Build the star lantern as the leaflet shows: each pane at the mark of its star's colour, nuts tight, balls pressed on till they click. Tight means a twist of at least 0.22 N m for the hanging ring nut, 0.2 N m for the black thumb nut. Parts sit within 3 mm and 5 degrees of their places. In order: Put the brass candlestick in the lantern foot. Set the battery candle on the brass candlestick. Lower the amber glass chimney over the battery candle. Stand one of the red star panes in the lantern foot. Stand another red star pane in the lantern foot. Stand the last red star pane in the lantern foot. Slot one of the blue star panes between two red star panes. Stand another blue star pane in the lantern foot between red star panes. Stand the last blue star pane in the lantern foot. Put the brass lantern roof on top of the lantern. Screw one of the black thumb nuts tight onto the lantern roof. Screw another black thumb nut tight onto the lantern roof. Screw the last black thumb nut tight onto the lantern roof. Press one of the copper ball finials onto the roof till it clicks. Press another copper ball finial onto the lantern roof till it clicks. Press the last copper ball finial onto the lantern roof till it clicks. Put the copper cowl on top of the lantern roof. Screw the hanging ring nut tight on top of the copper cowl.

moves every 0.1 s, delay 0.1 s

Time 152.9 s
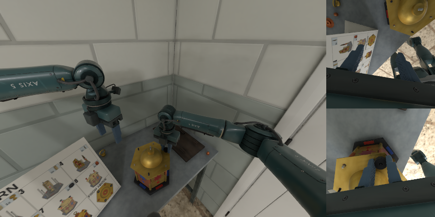C532 R503620341499600500588501453023e571567308 L453575319499600500588501453068e390522280

hold
hold
hold
R500500500500500500514 L498489500500499500500
R500498500500501500508 L494480500500497500497
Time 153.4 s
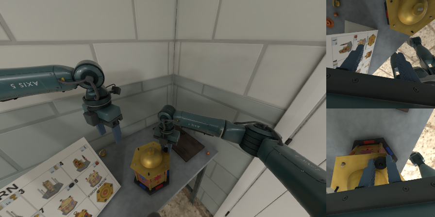C532 R503620342499600500591501458023e571567308 L452575319499600500588501453068e390522280

R501489500 L481481501500489500507
R504479500 L466489502500480500496
R518477501 L455502502500474500500
R535481502 L449513502500471500495e475511472
